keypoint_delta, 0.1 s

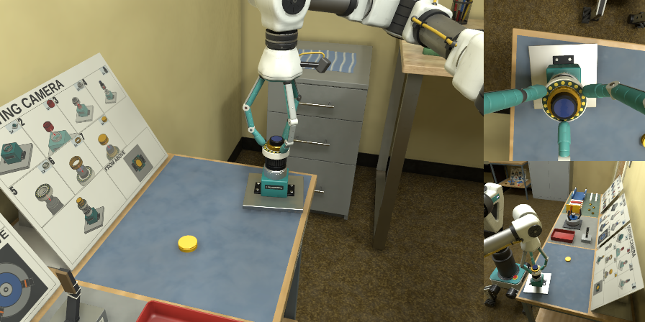R 72 444 800, 0 100 0, -63 0 -78, 47, tips 0 -30 199, 26 15 199, -26 15 200. Base. Camera 582, 0 52 85, 100 0 0

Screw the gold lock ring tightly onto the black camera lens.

R501500500461501518535500479t500500500i501500500m500500500 B500500500
